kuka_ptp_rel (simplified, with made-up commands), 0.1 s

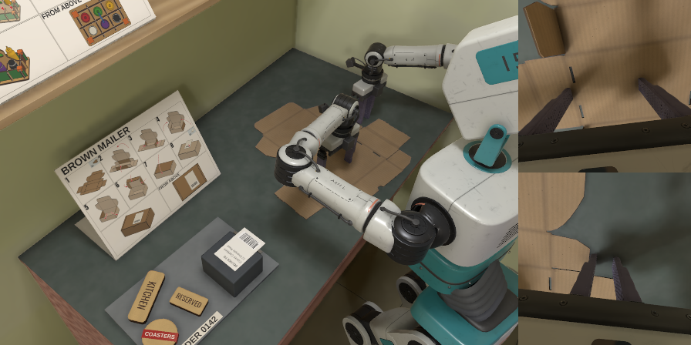R joints 101 22 -119 57 -67 75 -158, 603 -214 13, 0 0 -100, 13 -99 0, 30. L joints 92 17 -96 88 -88 84 -102, 469 39 15, 1 0 -100, 13 -99 0, 126. Torso joints 271. Base. Camera -247 830 1130, 56 -39 -74, -58 -82 0

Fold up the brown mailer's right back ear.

R: PTP_REL {A1 0.16, A2 -0.18, A3 0.11, A4 0.04, A5 0.04, A6 0.19, A7 0.22}
L: GRIP(127.5)
